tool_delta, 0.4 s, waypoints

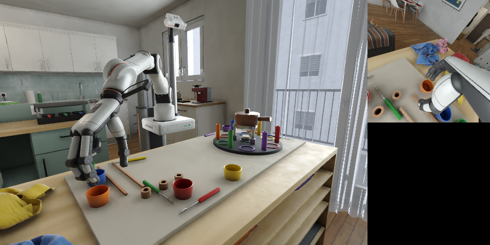R -210 217 469, 15 99 -7, -50 2 -86, 79, tips 21 16 176, 34 117 178, 9 116 178, -14 57 94, -31 56 84. Base. Camera 315, -1 20 98, 100 3 0

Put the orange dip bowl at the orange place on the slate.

R485536523497501504501t500500500i500500500m500500500r500500500l501500500 B500500500
